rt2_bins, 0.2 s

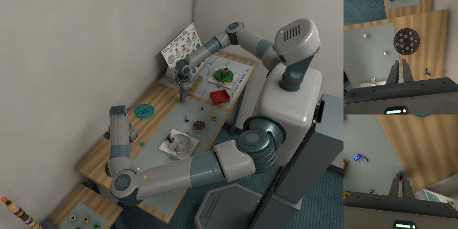R 595 -290 23, 0 0 -100, 80 -60 0, 11. L 632 235 107, 0 0 -100, 100 0 0, 13. Base. Camera 85 754 1139, 33 -59 -73, -87 -49 -1

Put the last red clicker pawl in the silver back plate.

0 115 151 148 128 128 130 255 128 128 128 128 128 128 230 128 128 128
